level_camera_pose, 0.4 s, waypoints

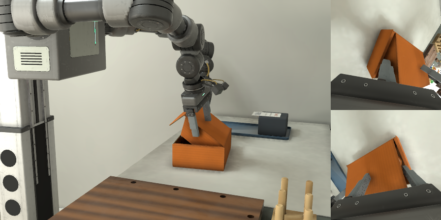R 115 281 1134, 20 95 22, -46 29 -84, 90. L 152 303 1327, 5 85 -52, -4 -52 -85, 0. Base. Camera 410, 0 20 98, 100 0 0
R529570534520595522454529416090 L538576582505585448496448415000 B500500500

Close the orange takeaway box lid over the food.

R529571533519596521454528416110 L538575583505585447496448415000
